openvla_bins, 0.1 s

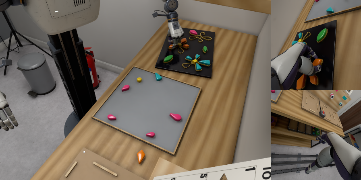R -498 99 797, 2 69 73, 60 58 -56, 96, tips 15 -12 123, 21 106 124, 4 106 125, -13 107 122, -28 104 102. L 218 -266 1199, 1 66 75, -31 -71 63, 12, tips 15 -28 124, 15 -65 125, 6 -45 63, -10 -43 56, -22 -42 50. Base. Camera 724, -2 -69 -73

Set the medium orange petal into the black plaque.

128 128 128 128 128 128 255 128 128 128 128 128 128 128 128 128 128 128 128 128 128 128 128 128 128 128 128 128 30 128 130 128 128 126 128 128 128 128 128 128 128 128 128 128 128 128 128
